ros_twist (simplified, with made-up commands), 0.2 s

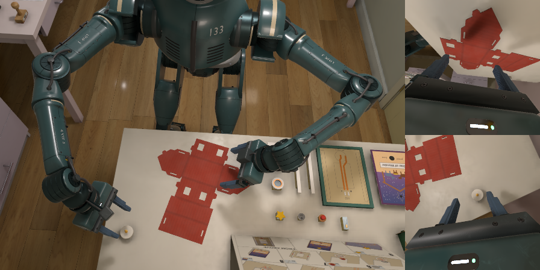R 634 -125 80, 9 45 -89, 98 -20 0, 63. L 443 149 74, -11 -58 -81, 98 -19 0, 102. Base. Camera 820 92 944, -48 -4 -88, -12 99 3

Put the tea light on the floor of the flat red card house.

right_twist: {linear: {x: 0.015, y: 0.011, z: -0.028}, angular: {x: 0.00, y: 0.00, z: 0.00}}
right_gripper: {position: 0.063}
left_twist: {linear: {x: 0.000, y: 0.000, z: 0.000}, angular: {x: 0.00, y: 0.00, z: 0.00}}
left_gripper: {position: 0.102}
cmd_vel: {linear: {x: 0.000, y: 0.000}, angular: {z: 0.00}}
